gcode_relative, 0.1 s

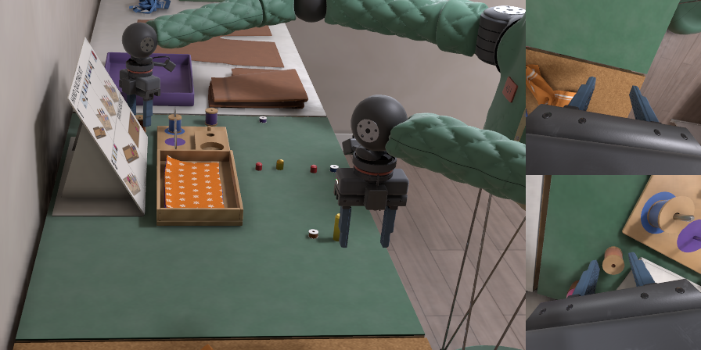R 934 -492 38, 1 0 -100, -55 84 0, 51. L 650 429 183, 0 0 -100, -99 11 0, 59. Camera 1134 1622 891, -22 -88 -43, -97 22 6

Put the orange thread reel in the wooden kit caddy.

T1 G91 G1 X-0.1 Y0.1 Z-2.5
